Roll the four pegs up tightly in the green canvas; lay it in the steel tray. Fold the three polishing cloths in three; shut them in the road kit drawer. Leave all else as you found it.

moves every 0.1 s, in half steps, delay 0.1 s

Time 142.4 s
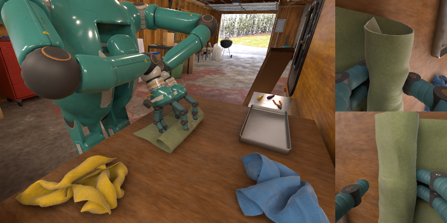C524 R509573382543586473427551544058t500463646i512538647m488538646e447519333 L526576408560572464561430463005t500510642i512490644m488486645e541494467

R503498498508500514500 Li500506498m500509497
R503500498508500514500i500499500 L500498500t500492497
R502500496509500515500 Lm500510497
R503498498513500520500 Li500506498
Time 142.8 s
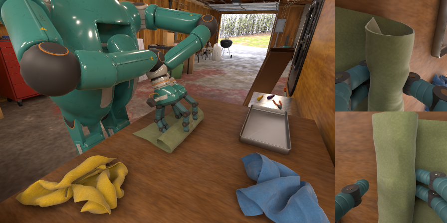C524 R509573382534592479422540548057t500463646i512537647m488536646e447517333 L526576408560572464561430462003t500509643i512491644m488487645e541494467

R503498498516500525500
R503500498517500527500 Lt500491496
R505500497517500527500 Li500507498
R505498497518500529500
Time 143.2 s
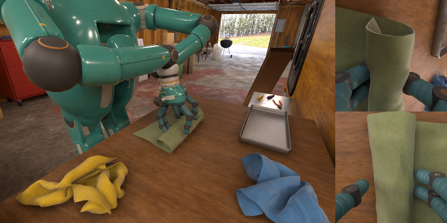C524 R509573382518598488417522551057t500463646i512536647m488536646e449515333 L526576408560572464561430462003t500509643i512491644m488487646e541494467

R505498497518500529500
R503500498517500527500
R503500498517500527500
R505500497518500529500
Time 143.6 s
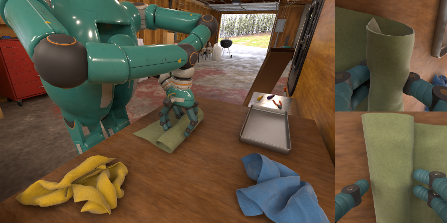C524 R510573382494600503415494552057t500463646i512536647m488536646e452514335 L526576408560572464561430462003t500509643i512491645m488487646e541494467

R505502497518500529500
R505502497517500527500
R505502497517500527500
R503502498515500528500
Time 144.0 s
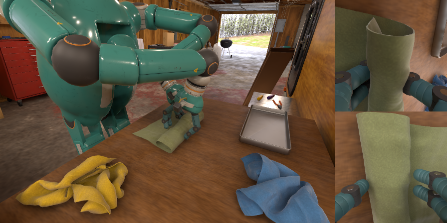C524 R510573381473595517419468549057t500463646i512536647m488536646e457514340 L526576408560572464561430462003t500509643i512491645m488487646e541494467

R503502498516500530500
R503502498518500529500
R503504498516502525500
R502502499509500515500
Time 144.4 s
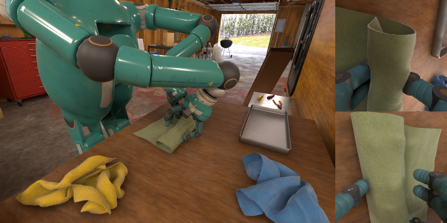C524 R511573381454584529428445543057t500462646i512536647m488536646e464514349 L526576408560572464561430462003t500509643i512491645m488487646e541494467

hold
Rt500501499
R499502498
hold
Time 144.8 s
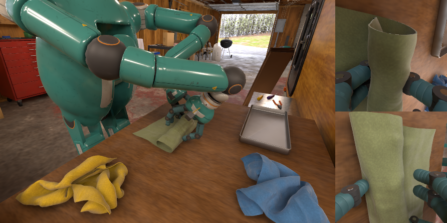C524 R511573381450581531431441542057t500463645i512536647m488536646e467514353 L525576408560572464561430462003t500509643i512491645m488487646e541494467

Rt500501500
hold
hold
hold
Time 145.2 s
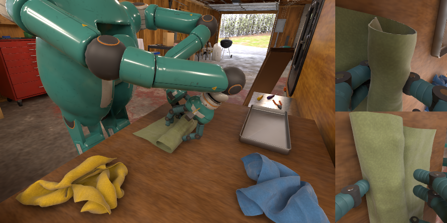C524 R511573381450581531431441542056t500463645i512536647m488536646e467514353 L526576408560572464561430462003t500509643i512491645m488487646e541494467

Rt500500501
hold
hold
hold
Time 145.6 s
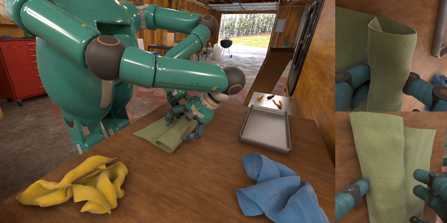C524 R511573381450581531431441542056t500463646i512536647m488536646e467514353 L526576408560572464561430462003t500509643i512491645m488487646e541494467

hold
R500488496497500495500t500497500i500502500m500502500e495488480
R498478489494500490500e487476463
R496472486492502486500e480476456
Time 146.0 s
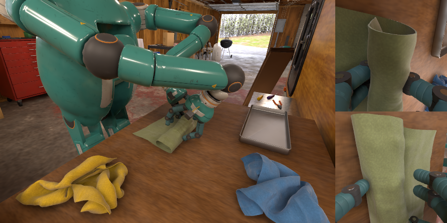C524 R511572380452583529429444543058t500462646i512537647m488537646e466513351 L526576408560572464561430462003t500509643i512491645m488487646e541494467

R496474486491502485500e474482455
R493486485497502480500e466494453
R488496481506504480500
R485500479511506479500
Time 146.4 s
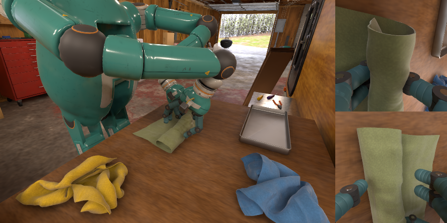C524 R510568377464589527423455546060t500461646i512538647m488538646e460510341 L526576408560572464561430462003t500509643i512491645m488487646e541494467

R481504477511506477500
R480502475514506473500
R480500475515506472500
R476502473515506472500e418526459
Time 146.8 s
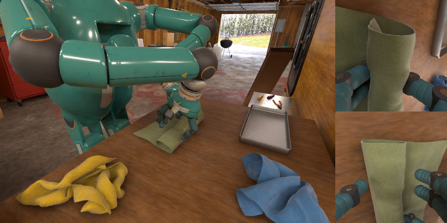C524 R506568372483592536418466546060t500461646i512538647m488538646e447512330 L526576408560572464561430462003t500509643i512491645m488487646e541494467

R475504471515508472500
R475504471515508472500
R478502472515506472500
R478504472514506473500
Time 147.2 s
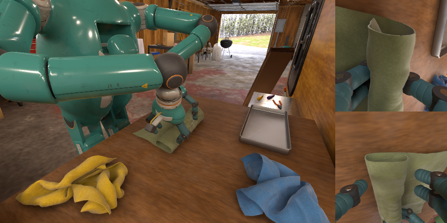C524 R501568366505588547414480547060t500461646i512538647m488538646e428517321 L526576408560572464561430462003t500509643i512491645m488487646e541494467

R477506474514506473500
R478504476513506475500
R481504477512506478500
R482504478511506479500
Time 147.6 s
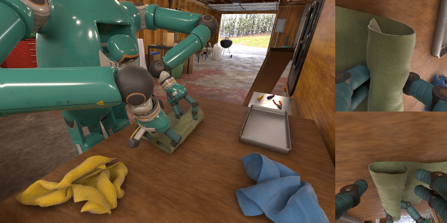C524 R497569360524581554414492550060t500461646i512538647m488538646e411520318 L526576408560572464561430462003t500509643i512491645m488487646e541494467

R484504482510504482500
R487504487508504486500
R491504489505504490500
hold
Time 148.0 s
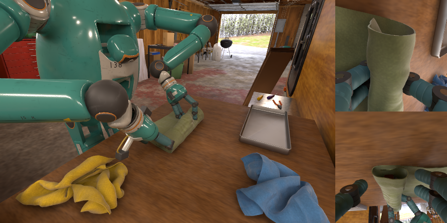C524 R494570357534574558415499552060t500461646i512538647m488538646e399523319 L526576408560572464561430462003t500509643i512491645m488487646e541494467

R499500498
hold
hold
R501494506493502500500t500505500i500495500m500495500
R501488513484504501500
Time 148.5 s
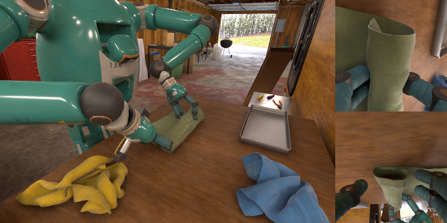C524 R494570356536572559415500553060t500461646i512538647m488538646e398523319 L526576408560572464561430462003t500509643i512491645m488487646e541494467

R503484520476504503500t500505500i500495500
R506482525472506504500t500505500i500495500m500495500
R508482528468508506500t500505500i500495500m500495500
R510484531465508505500t500503499i500498500m500498500
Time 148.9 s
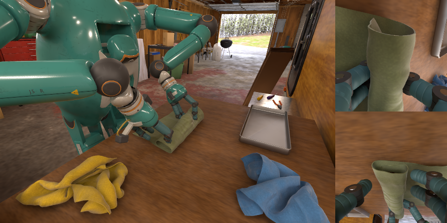C524 R495567361537583542417509556048t500467646i512532647m488532646e400519317 L526576408560572464561430462003t500509643i512491645m488487646e541494467

R512486535465508505500t500507498i500495499m500495499
R513488537467508504500t500501500i500499500m500499500
R517492539467508504500
R521498541470506505500
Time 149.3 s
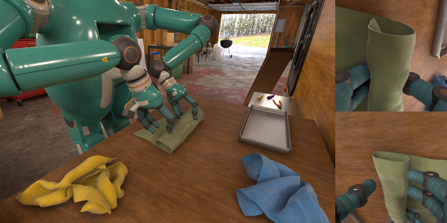C524 R497564367536591520420520557039t500472645i512528646m488528646e412517317 L526576408560572464561430462003t500509643i512491645m488487646e541494467

R526504550470502505500
R530508559470502505500
R532510560470502505500
R528512553472502504500t500501500i500499500
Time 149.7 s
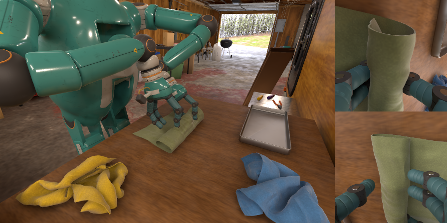C524 R502565377534594497421530554042t500470646i512529647m488529646e432520324 L526576408560572464561430462003t500509643i512491645m488487646e541494467

R519514538478502502500m500499500
R511514521483500499500
R504514510487500494500
R499516503491500489500
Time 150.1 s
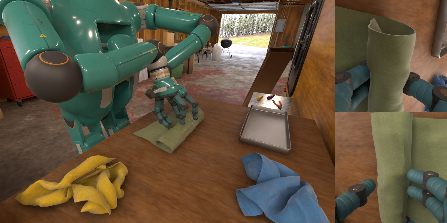C524 R507568385533592479421539548040t500471646i512528647m488529646e447521334 L526576408560572464561430462003t500509643i512491645m488487646e541494467

R500518500494500490500
R499518498495500492500t500501500
R500514500496500493500t500501500i500499500m500499500
R502512499499500494500t500500499
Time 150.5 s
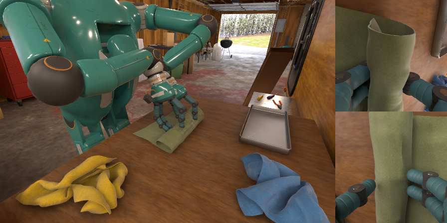C524 R507572385539588474425547546040t500472646i512528647m488528646e447523335 L526576408560572464561430462003t500509643i512491645m488487646e541494467

R503510498t500499500
R507508496501500502500
R508506495502500503500
R508504495503500505500
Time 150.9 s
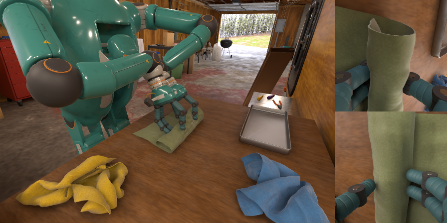C524 R509573385540588474425548546040t500471645i512527647m488528646e446524336 L526576408560572464561430462003t500509643i512491645m488487646e541494467

R507504496507500512500
R507504496512500519500t500501500 Lm500510496
R507504496514500522500
R507504496516500525500
